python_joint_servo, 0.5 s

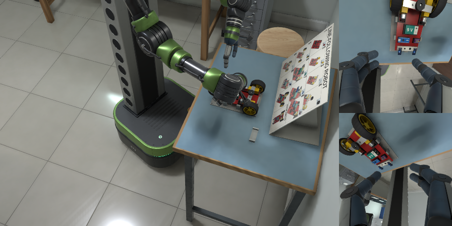R joints 1 30 66 54 -108 115, 566 -119 971, -39 19 -90, -11 -98 -16, 60, tips 0 -39 145, 12 38 147, -12 37 146. L joints -13 -9 116 41 -74 125, 444 48 951, 11 -18 -98, 38 -90 20, 70, tips 0 44 145, 12 -43 145, -12 -42 145. Torso joints 726. Base. Camera 1085 -880 2059, -45 40 -80, 71 70 -5
right.servo_j([0.019, 0.521, 1.158, 0.947, -1.882, 2.002])
right.gripper.move(0.060)
right.move_thumb(0.000, -0.039, 0.145)
right.move_index(0.012, 0.038, 0.147)
right.move_middle(-0.012, 0.037, 0.146)
left.servo_j([-0.220, -0.154, 2.021, 0.709, -1.290, 2.190])
left.gripper.move(0.070)
left.move_thumb(0.000, 0.044, 0.145)
left.move_index(0.012, -0.043, 0.145)
left.move_middle(-0.012, -0.042, 0.145)
torso.move(0.726)
base.move(0.000, 0.000, 0.000)

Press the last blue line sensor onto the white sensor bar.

right.servo_j([0.050, 0.515, 1.175, 0.945, -1.921, 1.994])
right.move_middle(-0.012, 0.038, 0.146)
left.servo_j([-0.175, -0.167, 2.043, 0.724, -1.329, 2.165])
left.move_index(0.012, -0.044, 0.145)
left.move_middle(-0.012, -0.042, 0.146)
